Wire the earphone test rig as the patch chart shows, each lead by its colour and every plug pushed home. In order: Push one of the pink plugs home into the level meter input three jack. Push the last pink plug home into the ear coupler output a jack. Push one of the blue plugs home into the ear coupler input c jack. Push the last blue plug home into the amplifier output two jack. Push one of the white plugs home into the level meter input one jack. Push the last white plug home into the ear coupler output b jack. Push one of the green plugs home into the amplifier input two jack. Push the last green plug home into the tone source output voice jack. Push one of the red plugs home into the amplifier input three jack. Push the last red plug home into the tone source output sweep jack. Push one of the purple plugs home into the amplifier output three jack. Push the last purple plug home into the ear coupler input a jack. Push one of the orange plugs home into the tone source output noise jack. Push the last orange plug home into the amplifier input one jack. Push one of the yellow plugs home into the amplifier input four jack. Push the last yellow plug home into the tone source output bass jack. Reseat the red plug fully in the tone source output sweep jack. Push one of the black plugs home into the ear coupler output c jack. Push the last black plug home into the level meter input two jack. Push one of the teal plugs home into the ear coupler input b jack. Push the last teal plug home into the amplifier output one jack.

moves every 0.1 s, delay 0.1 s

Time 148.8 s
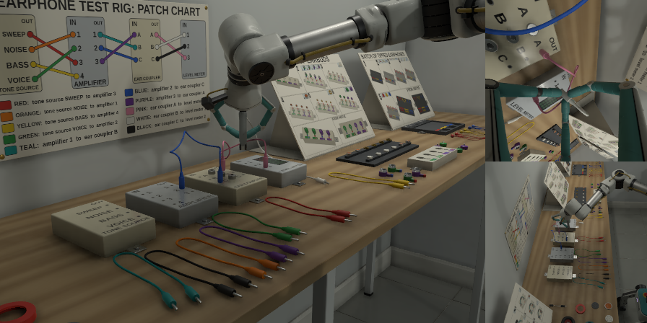C514 R499560523500581559500441581011t500485666i509505666m491504666e590487478

R500519498
R502516503
R503511507
R505506511
R506502514
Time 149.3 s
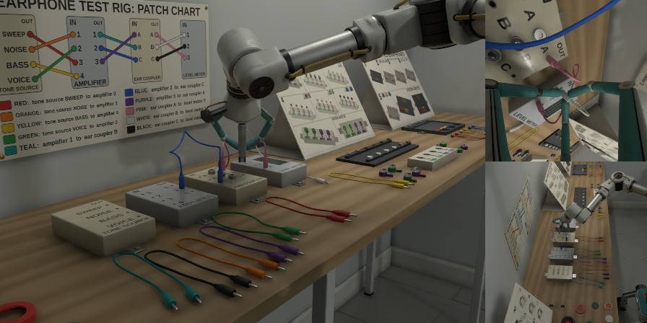C514 R498567523500581558500442581011t500485666i509505666m491504666e589491478

R505500513e503500501
R504499510
hold
R501498502
hold
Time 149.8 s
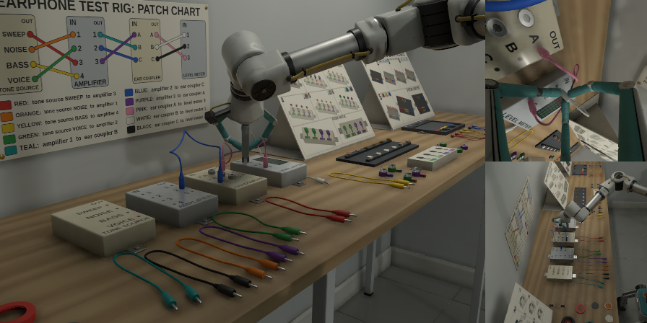C514 R500568528500581558500442581011t500485666i509504666m491504666e591491478

hold
hold
R501500501
R501501503501500500500
R502504504502500500500
R502506505
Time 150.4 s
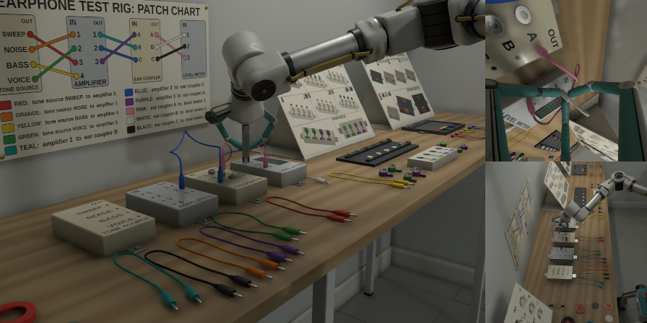C514 R500568528500581559500441581011t500485666i509504666m491504666e591491478

R502507502
R501506500501500500500
R500504495
R500505493t500507497i489494494m510496495
R500505492t500508496i488493493m511495494
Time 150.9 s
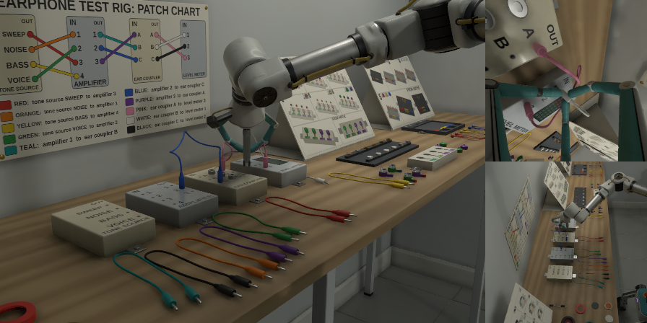C514 R501570529500580560500440580010t500485665i509505666m491504666e591493478

R501505492t500509495i487492492m513494493
R501507493
R501509494i487492493
R500508497t500507497m512495495
R500507498
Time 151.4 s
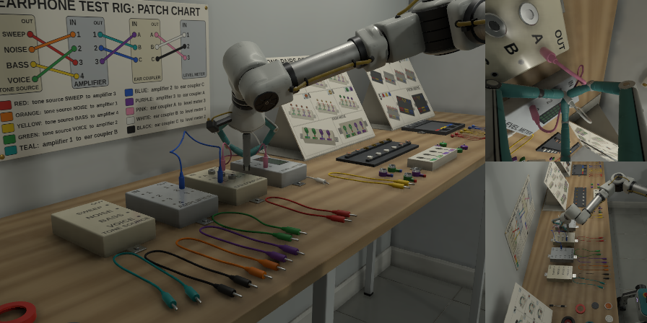C514 R501572528500580560500440580007t500489664i509504666m492503664e590494478

R500505498
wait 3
R501503499
R501502499
R500501499
R499501499
